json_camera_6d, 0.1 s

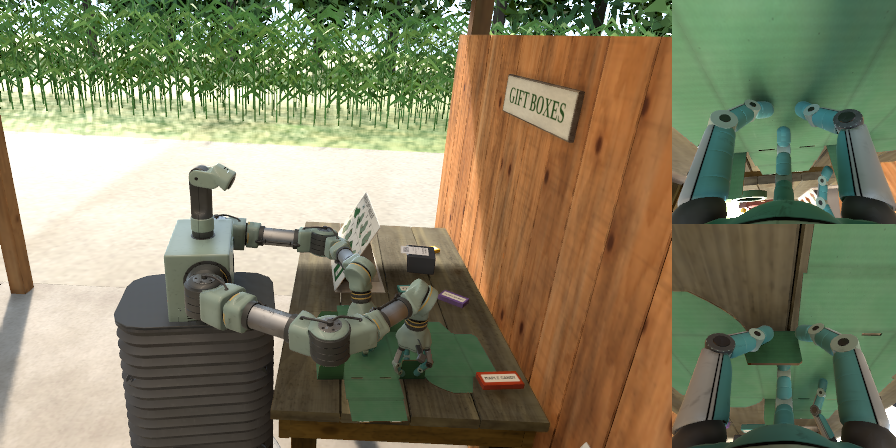R 202 399 1363, -5 90 44, -90 -24 37, 30, tips 0 -22 146, 20 12 147, -20 11 146. L 84 376 1484, 5 99 13, 83 -12 54, 29, tips 0 23 147, 19 -11 146, -19 -12 146. Base. Camera 904, 5 -93 -36
{"right": {"position": [0.202, 0.399, 1.363], "rotation": [-0.435, 0.376, -0.818, -0.899, -0.236, 0.370], "gripper": 0.030, "thumb": [0.000, -0.022, 0.146], "index": [0.020, 0.012, 0.147], "middle": [-0.020, 0.011, 0.146]}, "left": {"position": [0.084, 0.376, 1.484], "rotation": [-0.549, -0.079, 0.832, 0.834, -0.117, 0.539], "gripper": 0.029, "thumb": [0.000, 0.023, 0.147], "index": [0.019, -0.011, 0.146], "middle": [-0.019, -0.012, 0.146]}, "base": [0.000, 0.000, 0.000]}

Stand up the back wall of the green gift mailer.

{"right": {"position": [0.202, 0.398, 1.365], "rotation": [-0.436, 0.376, -0.817, -0.898, -0.237, 0.370], "gripper": 0.020, "thumb": [0.000, -0.019, 0.146], "index": [0.016, 0.009, 0.146], "middle": [-0.016, 0.009, 0.146]}, "left": {"position": [0.083, 0.386, 1.489], "rotation": [-0.550, -0.082, 0.831, 0.834, -0.116, 0.540], "gripper": 0.046, "thumb": [0.000, 0.023, 0.147], "index": [0.041, -0.020, 0.152], "middle": [-0.020, -0.012, 0.147]}, "base": [0.000, 0.000, 0.000]}
